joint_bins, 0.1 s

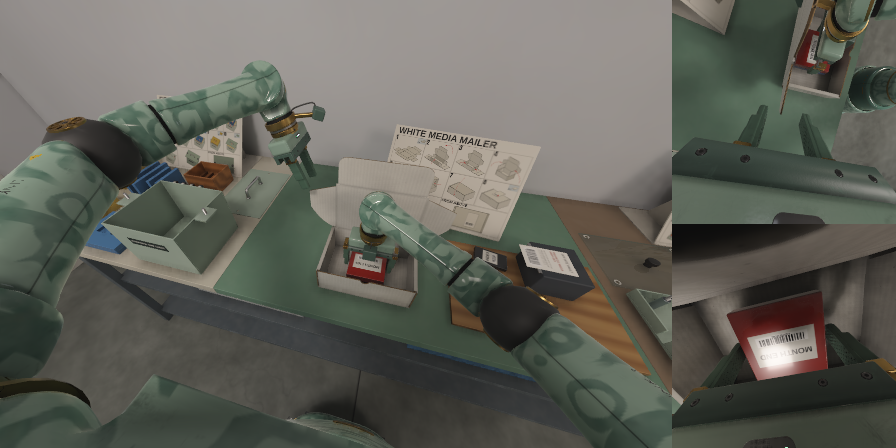R joints 61 -3 -64 61 84 -113 91, 503 23 889, 1 1 -100, 0 -100 -1, 110. L joints 95 37 -85 68 137 -102 -27, 578 209 1097, -1 -35 -94, -100 -1 1, 45. Torso joints 386. Base. Head 14 46. Camera 129 20 1424, 68 17 -72, 25 -97 0

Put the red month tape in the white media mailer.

128 128 128 129 129 127 129 255 128 128 128 128 128 128 128 104 128 128 128 128 128 128
